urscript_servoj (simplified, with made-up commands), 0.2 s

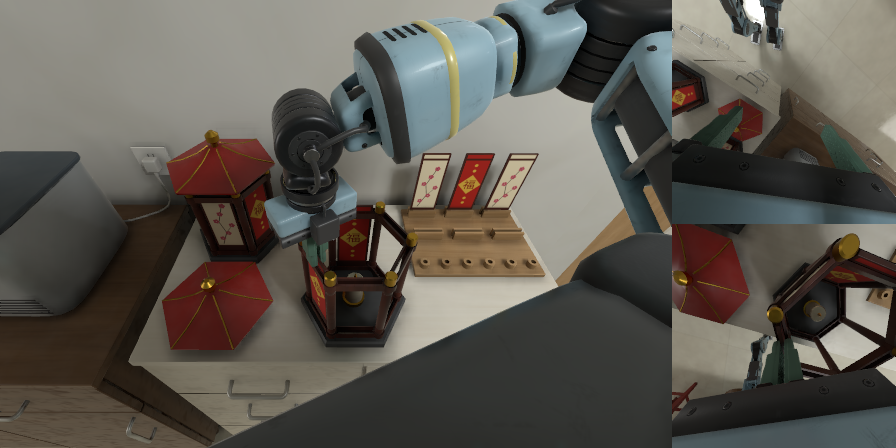R joints 126 30 -113 115 -75 72 71, 385 -113 214, 0 0 -100, 14 -99 0, 4. L joints 124 56 -75 132 -56 105 -97, 269 226 372, 0 0 -100, 0 100 0, 110. Torso joints 501. Base. Head -23 46. Camera 110 -31 578, 64 -27 -72, -39 -92 0
right: servoj([2.2022, 0.5258, -1.9790, 2.0122, -1.3015, 1.2629, 1.2313])
right: rq_move(246)
left: servoj([2.1717, 0.9794, -1.3017, 2.3120, -0.9810, 1.8402, -1.6943])
left: rq_move(0)
set_torso([0.501])
set_base([0.000, 0.000, 0.0000])
set_head([-0.3962, 0.7978])

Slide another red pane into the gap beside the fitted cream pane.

right: rq_move(203)
set_head([-0.3940, 0.7974])
